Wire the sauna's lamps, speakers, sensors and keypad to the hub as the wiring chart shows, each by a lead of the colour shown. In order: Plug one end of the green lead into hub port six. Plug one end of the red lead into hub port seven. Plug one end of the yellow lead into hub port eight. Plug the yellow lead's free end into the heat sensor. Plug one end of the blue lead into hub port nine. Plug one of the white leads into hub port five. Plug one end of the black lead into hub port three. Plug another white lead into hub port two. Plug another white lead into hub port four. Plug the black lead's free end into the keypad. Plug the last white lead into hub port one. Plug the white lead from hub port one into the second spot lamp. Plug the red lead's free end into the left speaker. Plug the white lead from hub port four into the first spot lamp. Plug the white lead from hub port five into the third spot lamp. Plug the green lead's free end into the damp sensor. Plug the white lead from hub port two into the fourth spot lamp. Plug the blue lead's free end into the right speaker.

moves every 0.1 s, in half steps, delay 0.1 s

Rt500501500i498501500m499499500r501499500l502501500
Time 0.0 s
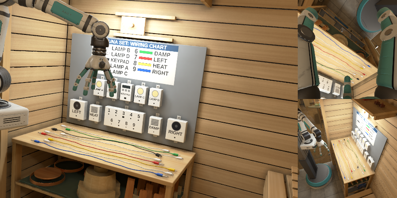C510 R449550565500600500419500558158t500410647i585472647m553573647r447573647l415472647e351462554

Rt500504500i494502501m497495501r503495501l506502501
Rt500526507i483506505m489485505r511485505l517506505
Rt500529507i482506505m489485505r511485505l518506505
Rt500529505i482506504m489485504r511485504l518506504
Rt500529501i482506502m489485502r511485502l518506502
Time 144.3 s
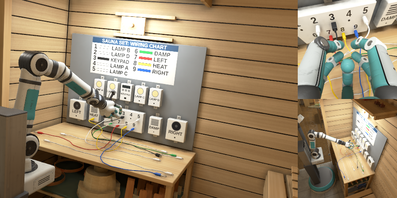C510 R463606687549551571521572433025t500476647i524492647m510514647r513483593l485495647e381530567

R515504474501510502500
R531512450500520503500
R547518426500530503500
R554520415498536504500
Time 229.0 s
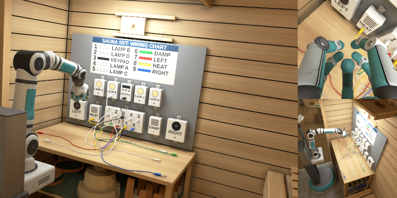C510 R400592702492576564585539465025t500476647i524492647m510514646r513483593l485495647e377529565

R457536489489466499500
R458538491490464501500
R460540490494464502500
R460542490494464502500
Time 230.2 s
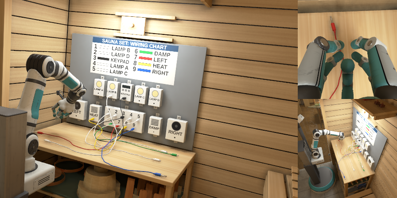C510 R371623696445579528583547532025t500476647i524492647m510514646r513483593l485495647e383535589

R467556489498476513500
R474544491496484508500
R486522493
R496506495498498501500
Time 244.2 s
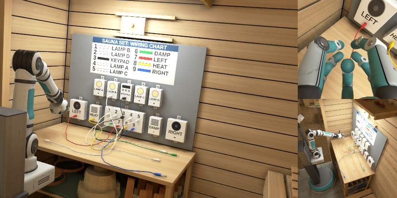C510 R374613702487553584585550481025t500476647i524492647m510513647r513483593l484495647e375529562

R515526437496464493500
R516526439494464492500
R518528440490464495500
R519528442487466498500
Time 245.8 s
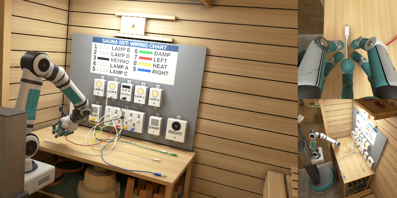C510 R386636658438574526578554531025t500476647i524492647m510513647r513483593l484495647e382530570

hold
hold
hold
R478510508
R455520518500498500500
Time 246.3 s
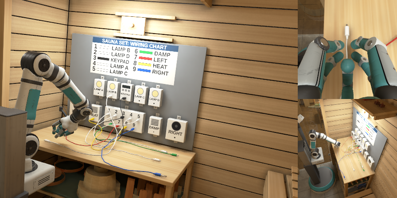C510 R384637659438574526578554531025t500476647i524492647m510513647r513483593l484495647e382530571

R449526517
R456528516500498500500
R472530510
R485530504
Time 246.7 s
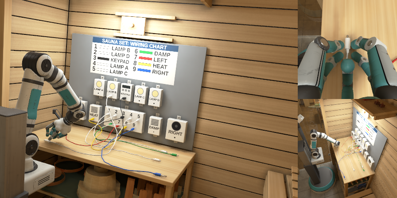C510 R374643663438575525578554532025t500476647i524492647m510513647r513483593l484495647e382531575

R494524500
R499512498
R500504497
R500500497500498500500
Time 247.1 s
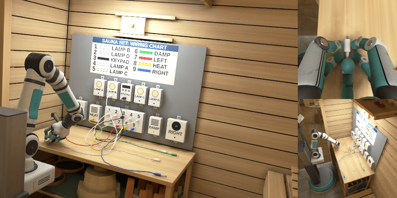C510 R373647663438574525578554532025t500476647i524492647m510513647r513483593l484495647e383532578

hold
hold
Rm495494500l508502499
hold
Rm495493498l509503497
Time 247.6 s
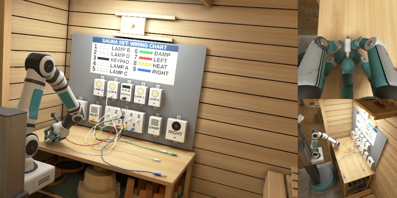C510 R373647663438574524578554533023t500476647i524492647m508511647r513483593l487496647e383532578

Rm493490494l509503496
Rm492488491l510504495
Rm491488490l511504494
Rm490489490l512506493
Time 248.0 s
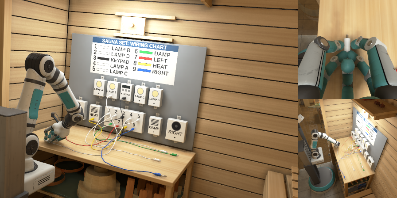C510 R373647663438574524578554533018t500476647i524492647m504503644r513483593l494497645e383532578

Rm489490490l513508491
Rm487491490l513510490
Rm486492490l513511490
hold
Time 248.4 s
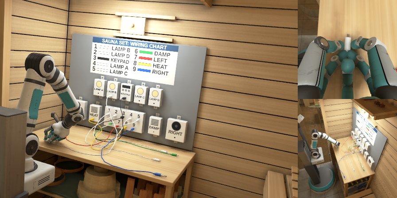C510 R373647663438574524578554533018t500476647i524492647m504504645r513483593l495497645e383532578

hold
Rm495493494l506502495
Rm494490492l510504493
hold
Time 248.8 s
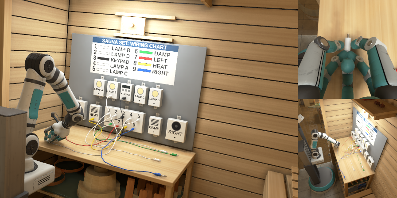C510 R373647663438574524578554533018t500476647i524492647m503504645r513483593l494497645e383532578

Rm493492493
Rl508506494
hold
hold
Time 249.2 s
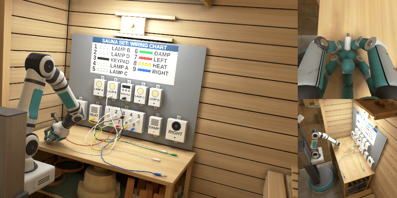C510 R373647663438574524578554533017t500476647i524492647m504503644r513483593l495496645e383532578

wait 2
Rm504506501l493498501
hold
Rm505506501l493497501
Rm505507501l492498501
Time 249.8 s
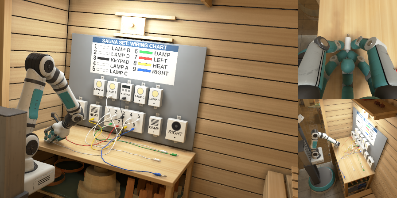C510 R373647663438574524578554533021t500476647i524492647m507507645r513483593l490495645e383532578

Rm503505502l494500501
Rl497501501
Rm500501501
hold
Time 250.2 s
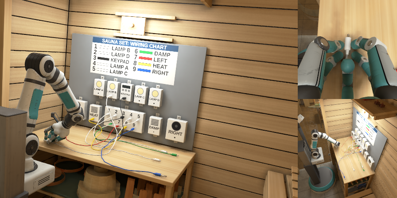C510 R373647663438574524578554533025t500476647i524492647m510513646r513483593l484495647e383532578

Rm499500500l500501500
hold
hold
R497498497500508500500
R493498498500514500500
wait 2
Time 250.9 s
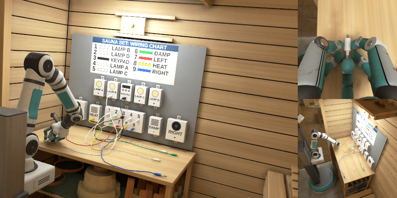C510 R372647663439574528579554528025t500476647i524492647m509513646r513483593l484495647e382531576

hold
Rm495493498l509503498
hold
Rm494492498l509503498
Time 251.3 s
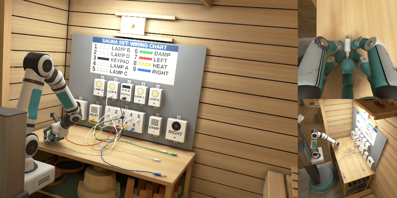C510 R372647663439575528579554528021t500476647i524492647m506509645r513483593l490497646e382531576

Rm495493497l508502497
Rm493491495l510503495
R500500497m492490494l512505493
Rm491490492l513506491
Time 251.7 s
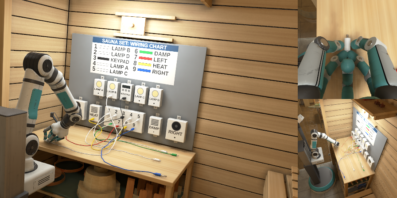C510 R372647663439575528579554528018t500476647i524492647m505503645r513483593l495496645e382531576

Rm489489490l513508490
Rm488491490l513510490
Rm486492490l512512490
hold
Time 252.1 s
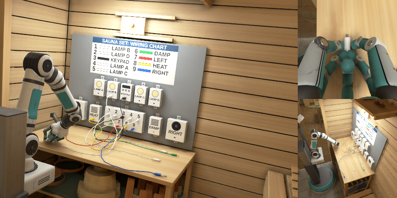C510 R372647663439574528579554528018t500476647i524492647m504504645r513483593l495497645e382531576

hold
Rm494493493l510504493
Rl510504492
hold
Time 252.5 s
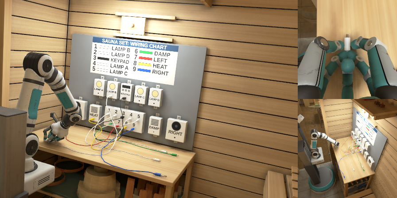C510 R372647663439574528579554528018t500476647i524492647m505504645r513483593l495497645e382531576

Rm492493493l509505493
hold
Rm493494494
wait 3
R500468500509500498500
R501438504515502493500
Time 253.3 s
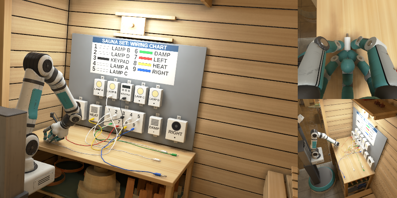C510 R372646663440574528579554528018t500476647i524492647m505504645r513483593l495497644e381531574

R503418519509508489500
R504412539501514486500
R506416553494520487500
R508424559491526489500
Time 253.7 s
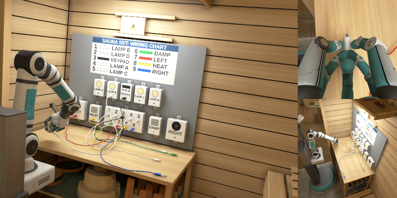C510 R373629670449578536586545524018t500476647i524492647m505504645r513483593l495497644e376529563

R515432558492530491500
R521436553495532494500
R526440543496534495500
R529446538496536495500
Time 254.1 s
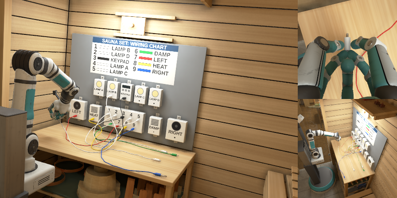C510 R376614682463583542592540501018t500476647i524492647m505504645r513483593l495497644e376529563

R531450534499536496500
R530452529500536497500
R532452525502536499500
R533454524503536500500
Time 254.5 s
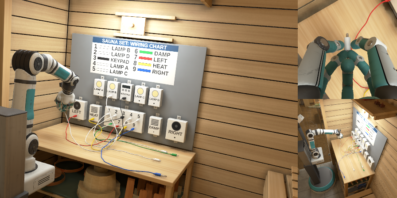C510 R383604690478585549589537475018t500476647i524492647m505504645r513483593l495497644e376529563

R535458523503536500500
R536460524504536502500
R536460527505536503500
R538462526505536503500
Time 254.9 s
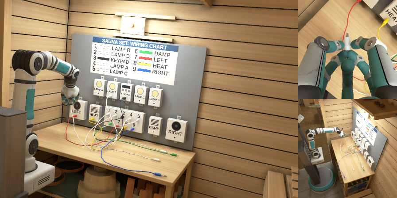C510 R391595697491583555579539453018t500476647i524492647m505504645r513483593l495497644e376529564

R538464526505536503500
R539464527508536504500
R541468530508534504500
R544472533510534505500
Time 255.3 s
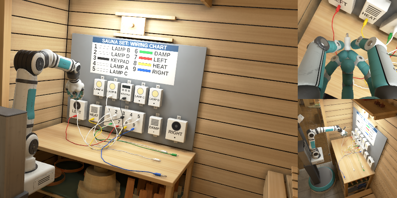C510 R400587703504581559562544435018t500476647i524492647m505504645r513483593l495497644e377529568

R547474537510534505500
R549476540511534507500
R549482548512534505500
R549488555512532505500
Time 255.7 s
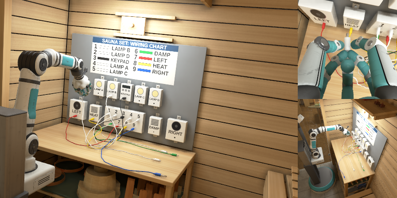C510 R410582713516577562541552425018t500476647i524492647m505504645r513483593l495497644e379531576

R541498554508520504500
R529504546
R514504525502502499500
hold
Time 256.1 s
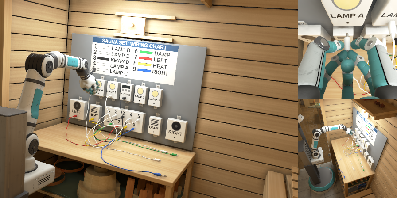C510 R418582725522575563531556423018t500476647i524492647m505504645r513483593l495497644e381534586

R500496494
hold
hold
hold
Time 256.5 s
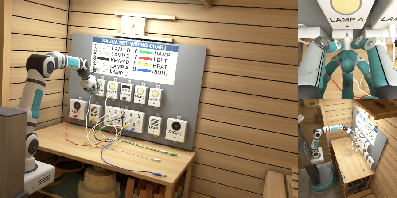C510 R418582725523574563531556423018t500476647i524492647m505504645r513483593l495497644e381534586

R505502509
R509506516
R508506512
hold
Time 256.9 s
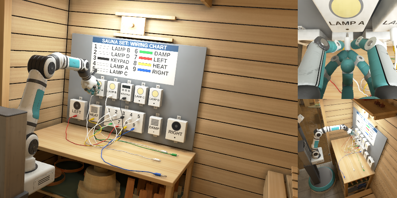C510 R419583728523574563531556423018t500476647i524492647m505504645r513483593l495497644e382535589

hold
R500498494
hold
hold
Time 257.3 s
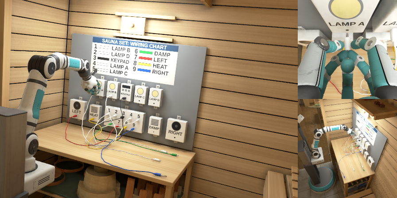C510 R419583727523574563531556423018t500476647i524492647m505504645r513483593l495497644e382535588

R503496500
R504496505
R504498505
R505498503
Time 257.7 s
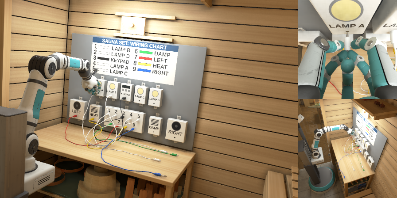C510 R420583729523574563531556423018t500476647i524492647m505504645r513483593l495497644e382535590

R505498503
R504498502
R503496503
R503494503
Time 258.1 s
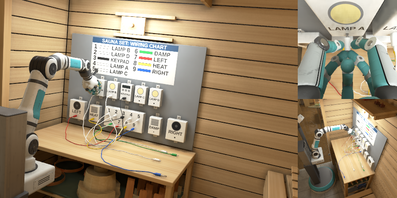C510 R420583730523574563531556423018t500476647i524492647m505505645r513483593l495498644e382536591

hold
R503496500
hold
hold
R503496500
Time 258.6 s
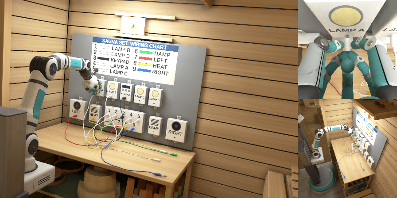C510 R420583730523574563531556423019t500476647i524492647m504505645r513483593l494499645e383536591

R504494502
R503492503
R503490503504500499500
R503494503515500496500
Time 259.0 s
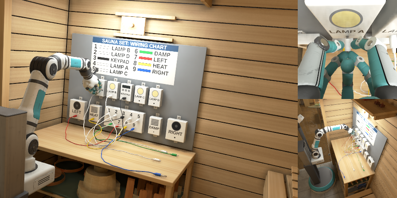C510 R420581730523574563531556423019t500476647i524492647m504507645r513483593l494499645e383536591

R504500502523502491500
R503502500529502488500
R501502502529500488500
R502498506519500492500
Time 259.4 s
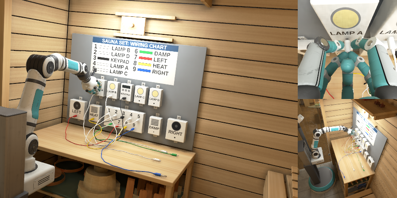C510 R421582731529558576535568435019t500476647i524492647m504507646r513483593l493500645e381533585

R505496509
R508498512l511503493
R509500514
R509500516
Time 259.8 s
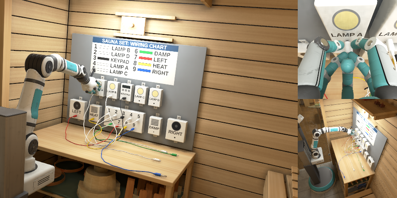C510 R421581732530557577536568436020t500476647i524492647m504508646r513483593l493500645e381533585

R509500516
R507498515l511503493
R509502516
R506504508
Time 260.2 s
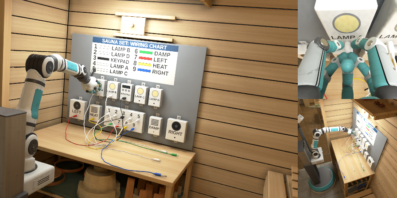C510 R421580732530557577535568436020t500476647i524492647m502509646r513483593l491502645e381534586

R503506500
R502506496
R499504493
Rm494492494
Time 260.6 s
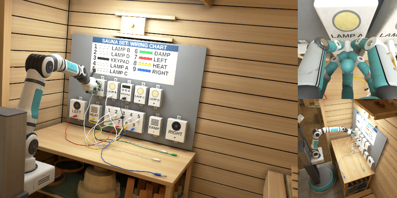C510 R421582732530556577536568436019t500476647i524492647m505505645r513483593l494498645e380533584

R500500494m492494494
Rm492494494l508506493
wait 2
Rm493494494l509505493
Rm504506501l493498501
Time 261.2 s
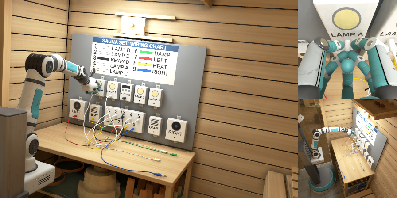C510 R421582731530556577536569437019t500476647i524492647m506505645r513483593l494497644e380533584

hold
Rm504506501l493498501
Rm504506500l491497501
Rm502504501l495499502
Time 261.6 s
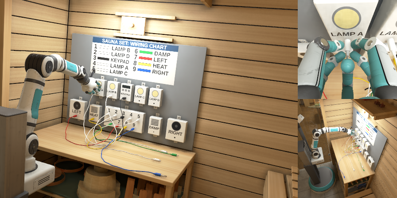C510 R421582731530556577536569437024t500476647i524492647m510511645r513483593l487495645e380533584

Rm500502501
Rl500500501
hold
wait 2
R498476470503500500500
